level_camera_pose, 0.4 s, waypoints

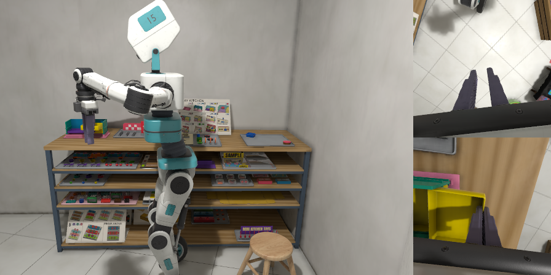R -780 466 1964, -1 100 0, 3 0 -100, 2. L -470 325 1137, 0 100 0, 64 0 -77, 22. Base. Camera 565, 1 26 97, 100 -2 0
R305617741499600500503500400002 L382581534500600500564500423022 B500500500

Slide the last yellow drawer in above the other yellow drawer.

R306616750499600500509500400000
